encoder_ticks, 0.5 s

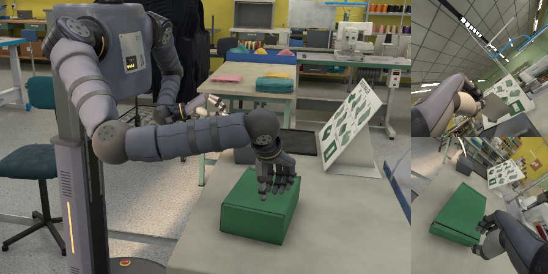R joints 50 31 -35 70 80 -85 -62, 598 -201 145, 0 0 -100, 15 99 0, 30, tips 15 25 124, 21 69 126, 4 69 125, -13 70 122, -27 72 109. L joints -19 55 -60 131 83 97 -75, 318 274 181, 86 34 -38, -35 -14 -92, 0, tips 15 -40 123, 21 -50 125, 5 -51 125, -12 -47 122, -28 -49 110. Torso joints 760. Base. Camera 769 -1064 591, -34 88 -34, 93 37 2
2612,2399,1649,2847,2953,1078,1345,30,15,25,124,21,69,126,4,69,125,-13,70,122,-27,72,109,1832,2672,1364,3535,2990,3147,1193,0,15,-40,123,21,-50,125,5,-51,125,-12,-47,122,-28,-49,110,760,0,0,2048

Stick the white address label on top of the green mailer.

2613,2398,1649,2846,2953,1078,1344,30,15,24,124,21,69,126,4,69,125,-13,70,122,-27,71,109,1864,2625,1360,3526,2990,3104,1158,0,16,-51,119,20,-43,122,5,-47,123,-12,-47,122,-28,-49,110,760,0,0,2048
